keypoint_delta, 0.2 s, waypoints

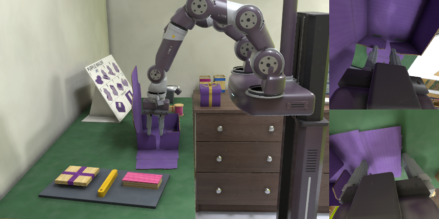R -31 546 1659, 1 100 -5, 0 5 100, 93. L -47 477 1299, -7 100 1, 100 7 -3, 34. Base. Camera 561, -1 29 96, 100 2 0

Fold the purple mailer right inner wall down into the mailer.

R498501496500501499500501499 L498511501507500498498501498 B500500500
